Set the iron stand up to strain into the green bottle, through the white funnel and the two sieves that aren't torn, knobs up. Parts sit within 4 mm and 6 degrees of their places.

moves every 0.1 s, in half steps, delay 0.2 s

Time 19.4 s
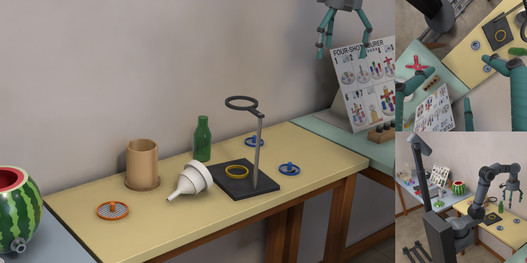C525 R602617640500600499420499440128e629537588

hold
B500504500
B500514500
B500529500
B500542500
B500553500
B500559501
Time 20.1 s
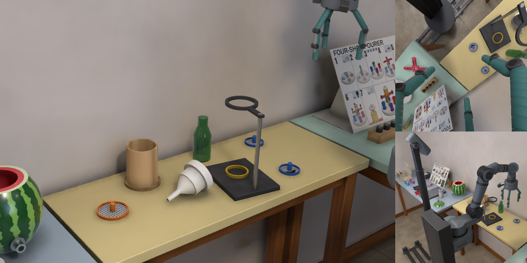C525 R594617634499600499420499440128e620537581

B500562501
B500560500
B500555500
B500546500
B500535500
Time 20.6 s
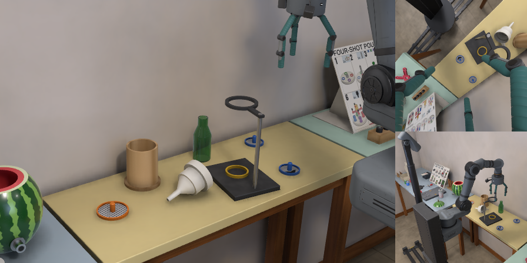C525 R567617614500600499420500440128e594537562

B500522500
hold
hold
hold
hold
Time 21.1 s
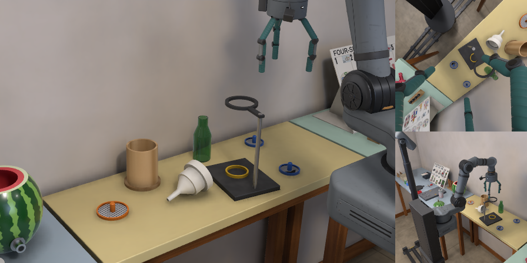C525 R559617607500600499420500440128e586537556

hold
hold
hold
hold
hold
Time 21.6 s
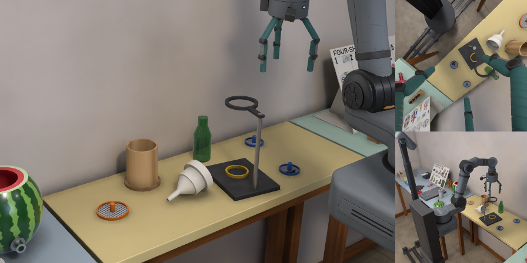C525 R559617608500600499420499440128e586537556

hold
R496506508498504504476
R495512518494508508500
R491518530490512514500
R485526538489516520500
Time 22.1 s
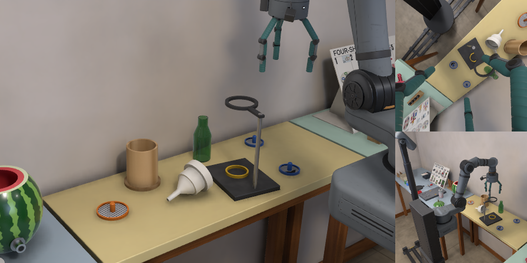C525 R558618609497600497418496443128e586538558

R481530545487520524500
R481532547485522526500
R480536549485524526500
R476540549485524526500
R473544545487524528500
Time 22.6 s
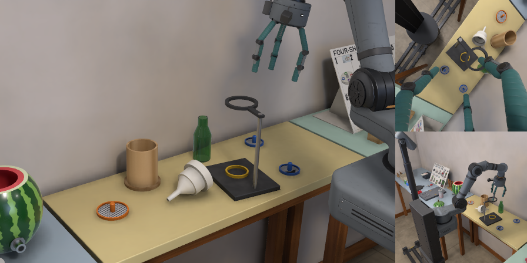C525 R553627622473595485412469463104e589546575

R471548543487524528500
R469550539487524526500
R467554539485524526500
R463560537485524526500
R463564537487524526500
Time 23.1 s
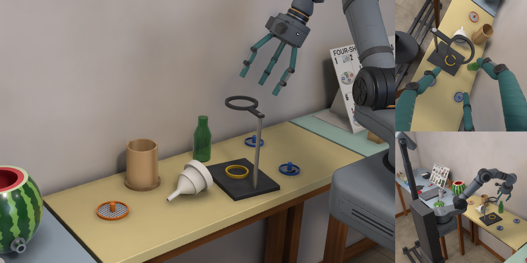C525 R545639632450584480417447486104e593558591

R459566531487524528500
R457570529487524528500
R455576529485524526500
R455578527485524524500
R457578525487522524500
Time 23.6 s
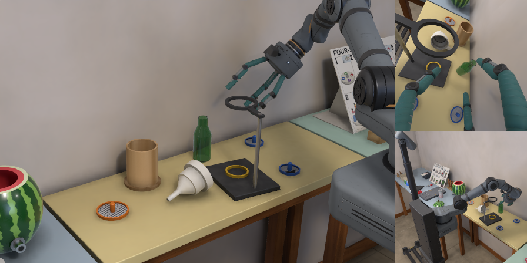C525 R534658640427566482432428511104e595578604

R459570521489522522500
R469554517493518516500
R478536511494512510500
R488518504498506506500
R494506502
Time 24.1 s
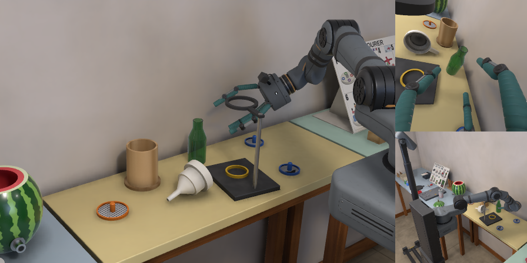C525 R525674646415551488448420529104e594598609

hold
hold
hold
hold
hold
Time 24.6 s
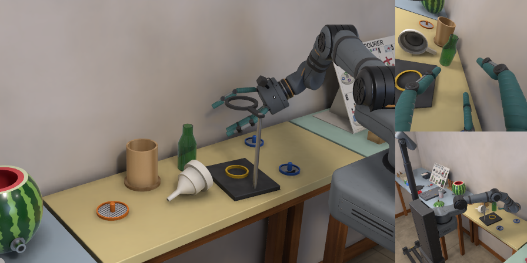C525 R525674646414550490449419529104e594599609

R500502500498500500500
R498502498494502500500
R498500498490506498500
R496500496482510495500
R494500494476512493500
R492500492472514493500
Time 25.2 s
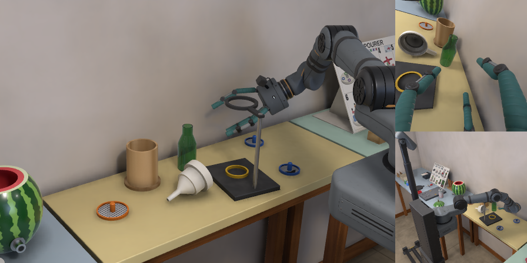C525 R524675646414550489450421536104e594599609

R492500492470516493500
R492500492468516491500
R492500492468516491500
R492500492468516493500
R492500492468516493500
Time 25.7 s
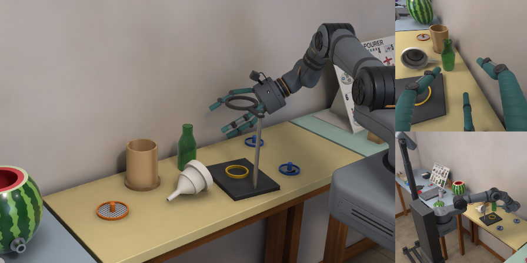C525 R522675644416553486451439563104e591598608

R492500494470516491500
R492500492470516491500
R492500492468516491500
R492500492468516493500
R492500492468516493500
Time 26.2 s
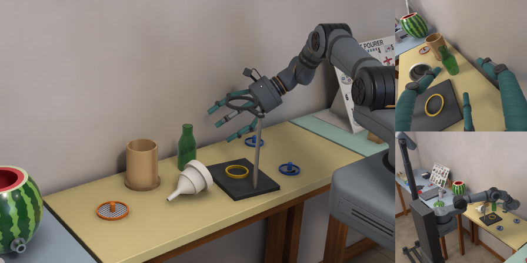C525 R520675641418555482459465584104e589599608

R492500492468516493500
R492502492470516491500
R492500492470516491500
R490500492468516493500
R490500492468516493500
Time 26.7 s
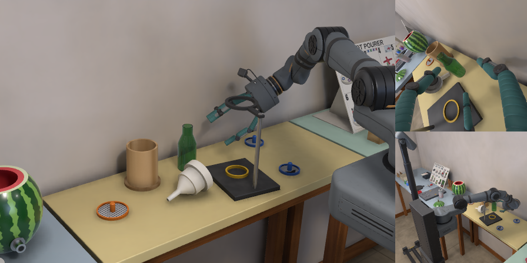C525 R518675639420555478471496596104e587601608

R492500492468516491500
R492500492468518491500
R492500492468518493500
R492500492470516493500
R492500492470516491500
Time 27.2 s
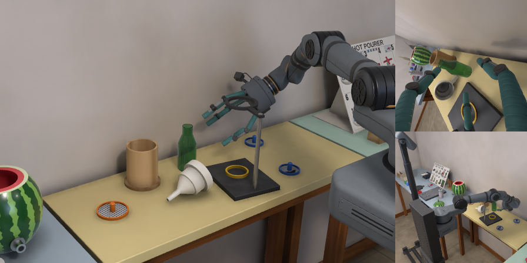C525 R515675637420554473489530595104e586604608

R492500492468516491500
R490500492468516493500
R490500492468516493496
R484504491470516493500
R474512487474514493500
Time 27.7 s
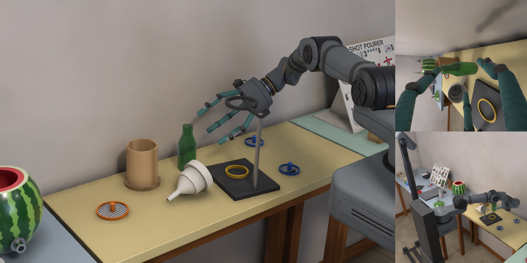C525 R513675635420551470504555583104e585608608

R453526479484508497500
R435538474
R433542474
R441536478
R458528485
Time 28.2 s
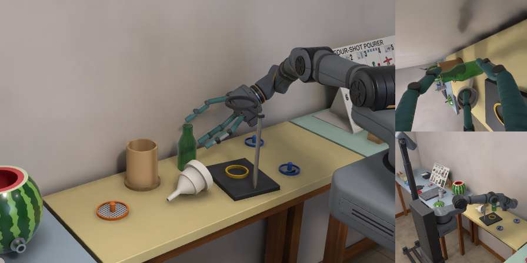C525 R502681630419550467512568573100e577617604

R470520491
R482510497
hold
hold
R502502500500500500460
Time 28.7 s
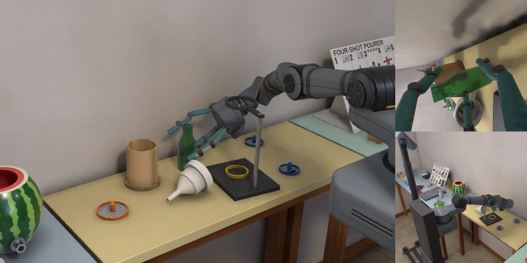C525 R493686626419550468512567573100e573624601

R502502500500500500460
hold
hold
hold
hold
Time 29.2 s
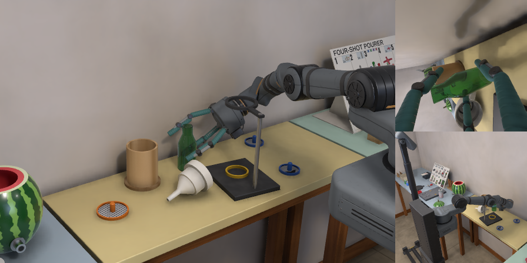C525 R493687626419550468512567573085e573625601

hold
hold
hold
hold
R500496500
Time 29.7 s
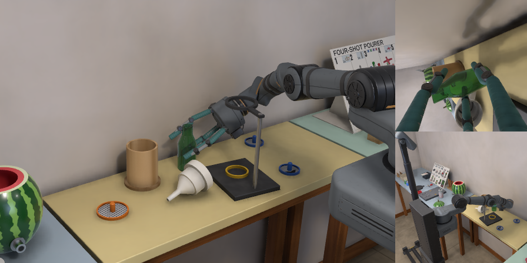C525 R493687626419550468512567573071e573624601

R500482502
R500466500
R500458500
R500458498
R500474498
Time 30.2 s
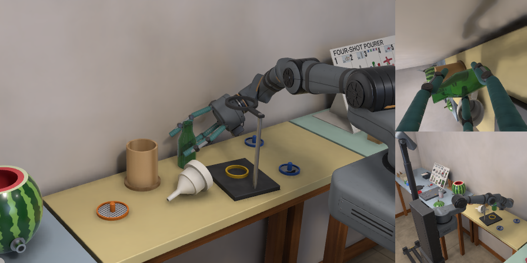C525 R493682627419549468512567573070e572615602

hold
hold
hold
R514500502
R530502503
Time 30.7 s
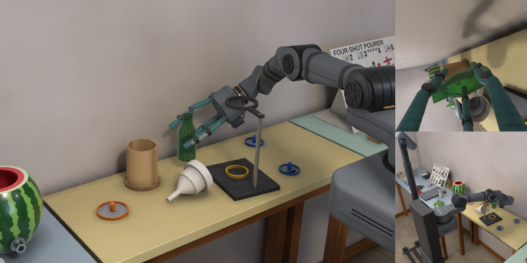C525 R493678626419550468512567573070e571612603

R550502502
R566504498
R580502491
R587500481
R587494469
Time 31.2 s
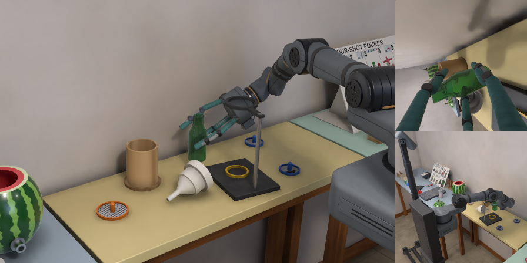C525 R505679627419550469513567573070e579605606

R581490459
R573490456
R559494458498496498500
R537504473
R520516485
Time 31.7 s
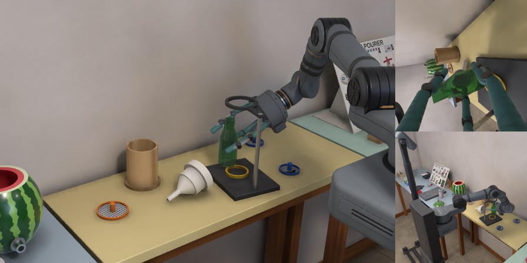C525 R526677618419550469513567573070e591592607

R506514494
R502506498
hold
R500500500
hold
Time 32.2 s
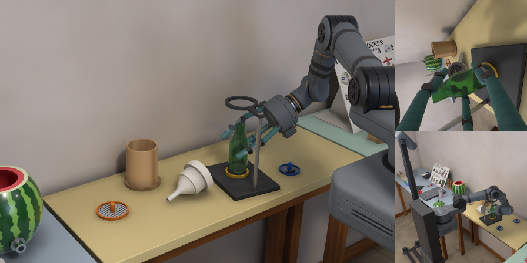C525 R530680615420550468513567573070e593593607

hold
hold
hold
R500502500
R500506500500500502500
R498508500
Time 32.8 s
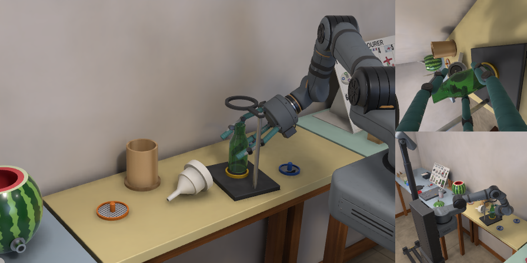C525 R530680615420550468513567573070e593593607

R500508502
R500508500
R500508500
R500508500
R500506500
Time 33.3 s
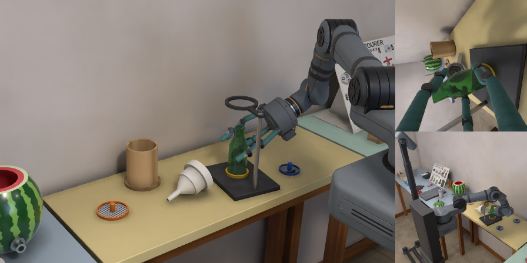C525 R530682615419549468512567573070e593596608

R502504500
hold
hold
R500500500
hold
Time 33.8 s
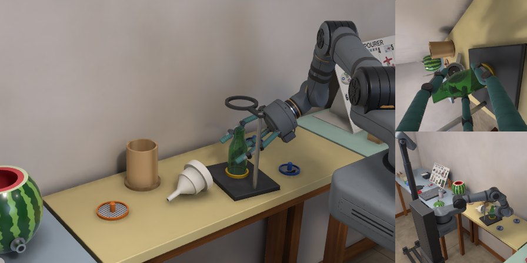C525 R529683615419549468512567573070e593597608

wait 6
R500500500500500500519
hold
hold
hold
hold
hold
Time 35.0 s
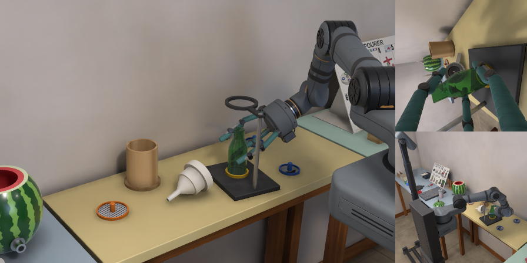C525 R529683615419549468512567573087e593596608

R502498502
R514492506
R530484511
R551472520
R565462526
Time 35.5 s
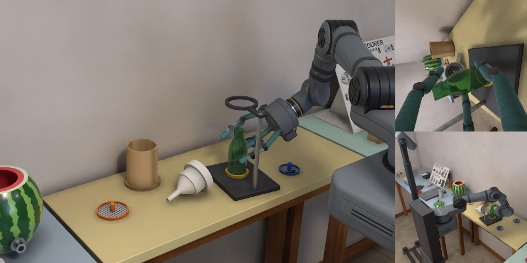C525 R532681616419550468512567573090e595595608

R577454530
R579446530500500500460
R567432530502498496460
R547420527504494492460
R519410517508492490461
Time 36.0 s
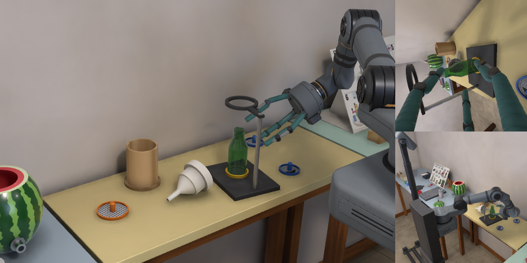C525 R552668624420551468513566574083e609586608

R496404512510490488500
R478402505511488484500
R468404501513486480500
R456416495513484478500
R442430490515482478500
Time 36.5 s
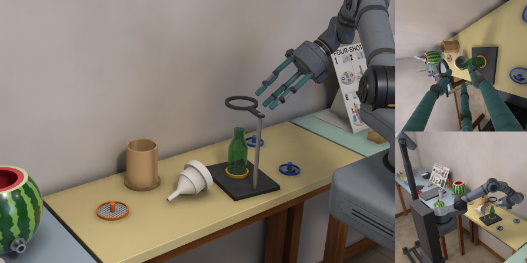C525 R551642627431565467515557581044e604566599

R427452480517482475500
R417474471517484475500
R411498465517484475500
R409514465517484477500
R411528463517484479500
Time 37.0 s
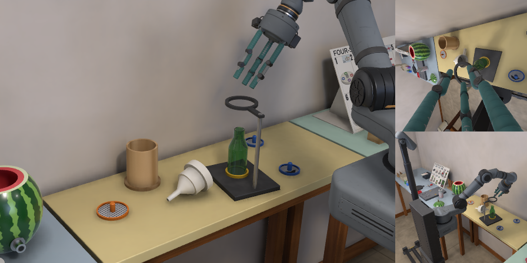C525 R529632620456585471512538592044e583558588

R415538463515486480500
R419546463515486478500
R421554466517486477500
R427562470519484477500
R435570474519484475500
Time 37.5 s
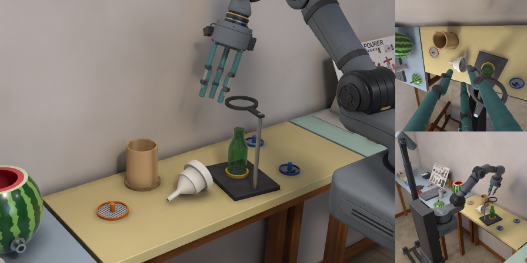C525 R509642611476595478506524597044e560562579

R447576480519484475500
R458582485519484475500
R470586493519482475500
R478590497519482475500
R488588502519484477500
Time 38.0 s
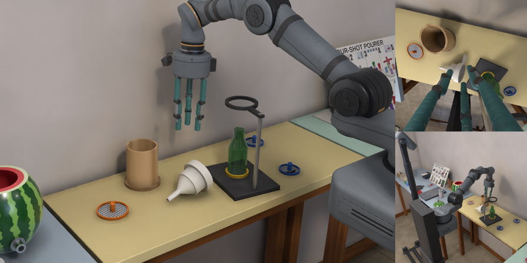C525 R496664605502600493494507600044e537578572

R496580504517486479500
R500560506512490486500
R502538506508494492500
R502520504504498496500
R500508500
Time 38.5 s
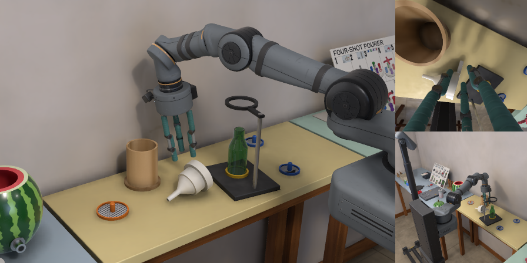C525 R495683606519598507483496598044e527595567

hold
hold
R502502502500500500490
R504516502
R506534502
